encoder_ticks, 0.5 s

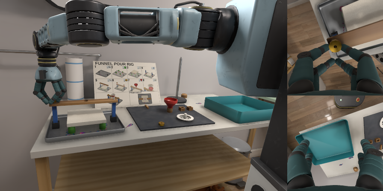R joints 109 54 -94 108 -75 98 145, 441 -207 289, 0 0 -100, 0 100 0, 112, tips 19 -66 131, 19 66 131, -19 66 131, -19 -66 131. L joints 99 107 -104 66 -90 84 -128, 233 723 133, 0 0 -100, 3 -100 0, 21, tips 19 18 130, 19 -19 131, -19 -7 127, -19 8 127. Torso joints 716. Base. Camera -390 389 338, 96 -4 -26, -3 -100 6
3290,2658,981,3279,1190,3157,3700,112,19,-66,131,19,66,131,-19,66,131,-19,-66,131,3170,3262,861,2803,1026,2999,587,21,19,18,130,19,-19,131,-19,-7,127,-19,8,127,716,0,0,2048

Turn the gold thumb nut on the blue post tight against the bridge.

3290,2659,981,3280,1189,3157,3700,112,19,-66,131,19,66,131,-19,66,131,-19,-66,131,3153,3236,865,2755,1043,2992,216,6,19,11,128,19,-8,127,-19,-8,127,-19,9,128,716,0,0,2048
